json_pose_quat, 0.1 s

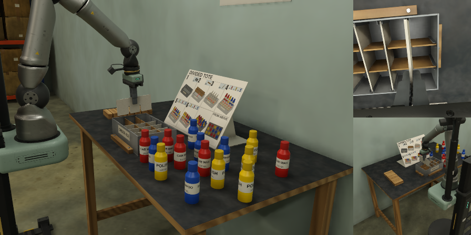R 434 -30 161, 6 1 -100, -1 100 1, 2. Base. Camera -96 -1261 482, 50 82 -28, 86 -52 1
{"arm": {"position": [0.434, -0.030, 0.161], "rotation": [0.031, -0.004, 1.000, 0.003], "gripper": 0.002}, "base": [0.000, 0.000, 0.000]}

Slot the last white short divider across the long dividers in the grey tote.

{"arm": {"position": [0.434, -0.032, 0.150], "rotation": [0.032, -0.002, 0.999, -0.001], "gripper": 0.000}}
